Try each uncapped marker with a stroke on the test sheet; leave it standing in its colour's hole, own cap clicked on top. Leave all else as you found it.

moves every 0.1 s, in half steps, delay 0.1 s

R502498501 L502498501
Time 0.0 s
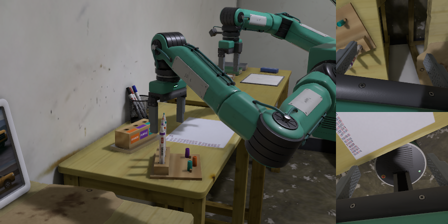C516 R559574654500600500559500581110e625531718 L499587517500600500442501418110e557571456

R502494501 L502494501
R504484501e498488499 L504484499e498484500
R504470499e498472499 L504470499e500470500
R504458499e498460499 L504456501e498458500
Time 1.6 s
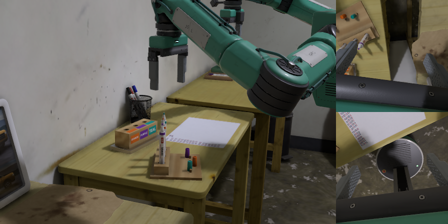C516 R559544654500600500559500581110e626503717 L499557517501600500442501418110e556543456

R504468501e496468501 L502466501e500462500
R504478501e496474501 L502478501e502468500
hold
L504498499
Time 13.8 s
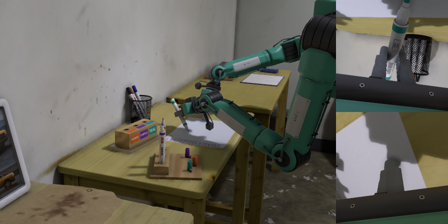C516 R541635692475591466553542573000e642559727 L511623669444545569423501437015e601623565

hold
hold
L500492498
L500486500
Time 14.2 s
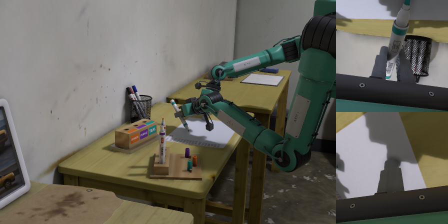C516 R541635692475591466553542573000e642559727 L511623669444545569423501437015e602623565

L496488501
L493494504
hold
hold
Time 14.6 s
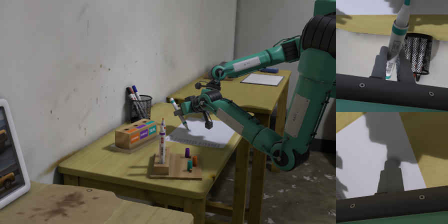C516 R541635692475591466553542573000e642559727 L510621670444545569423501437015e600622566

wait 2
L500502498
L500506498
L501508498
L501508498
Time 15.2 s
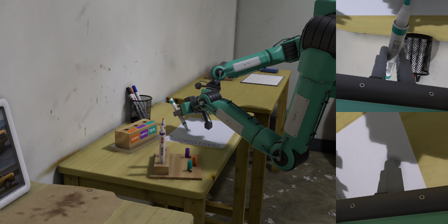C516 R541635692475591466553542573000e642559727 L510622670444545569423501437015e600622566

L501508498
L500508498
R501498498 L500498498
hold
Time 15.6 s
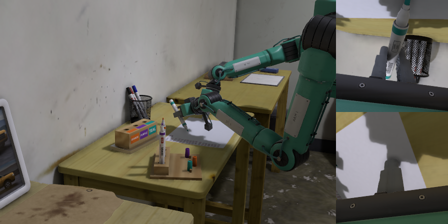C516 R541635692475591466553542573000e642559727 L510623670444545569423501437015e600622565

hold
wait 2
L501498498
R500500498 L501498494
R500502498 L497500488
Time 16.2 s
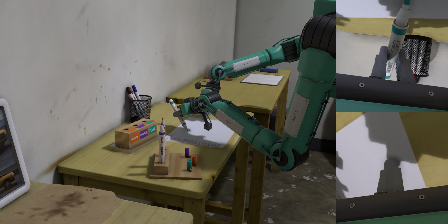C516 R541635692475591466553542573000e642559727 L510623670444545569423501437015e600622565

R501504498 L493500479
L491500469
L487502464
L487502464
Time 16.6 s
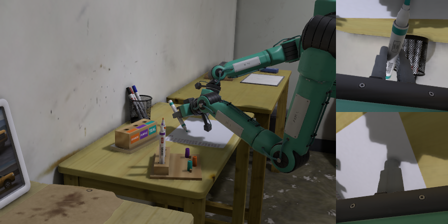C516 R541635692475591466553542573000e642559727 L509623666444545569423501437015e600623562

L488502466
L490500467
L492500477
L497500488
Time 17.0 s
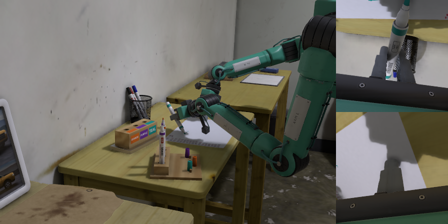C516 R541635692475591466553542573000e642559727 L506623659444545569423501437015e598624557

hold
hold
hold
L499478494494506510500
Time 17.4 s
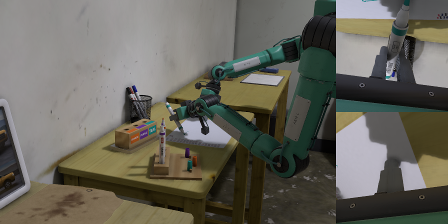C516 R541635692475591466553542573000e642559727 L506623658444545569423501437015e597624555

L496456491483514523500
L489436480467524543500
L483432471451532561500
L481440463441536572500
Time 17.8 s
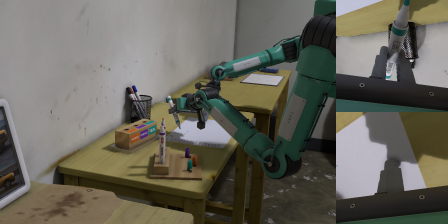C516 R541635692475591466553542573000e642559727 L504614655442545568418473449015e590623550

L480452462436538575500
L480460460432538576500
L480464460432536574500
L478468460429536573500e405436432
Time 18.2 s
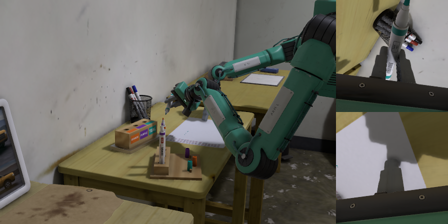C516 R541635692475591466553542573000e642559727 L500604648436543564442419496015e566616533

L478474458427534571500
L476476459423534572500
L472480460422532570500
L469486458421532566500
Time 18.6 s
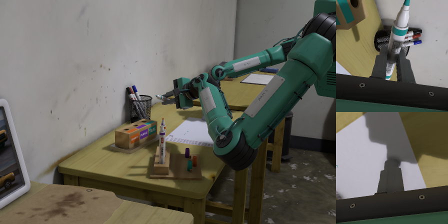C516 R541635692475591466553542573000e642559727 L495599639430541558494415552015e548601519

L467492459419532565500
L463498459419530563500
L462504462421528558500
L470506468435522545500
